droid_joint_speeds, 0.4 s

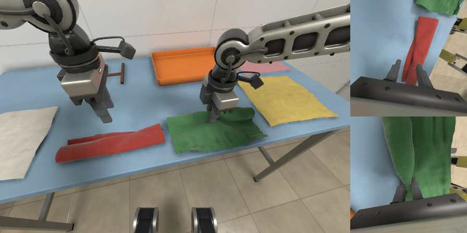R joints 112 33 -116 111 -78 71 -30, 401 -114 21, 1 0 -100, -98 -22 -1, 15. L joints 124 48 -112 122 -68 82 -9, 352 169 100, -1 0 -100, -98 -22 1, 41. Torso joints 253. Base. Head 0 49. Camera 118 0 344, 66 0 -75, 0 -100 0

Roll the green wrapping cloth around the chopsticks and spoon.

[0.10, 0.03, 0.08, -0.02, 0.04, 0.07, -0.03, 0.88, 0.00, 0.00, 0.00, 0.00, 0.00, 0.00, 0.00, 0.63, 0.000, 0.000, 0.000, 0.000, 0.00, 0.00]
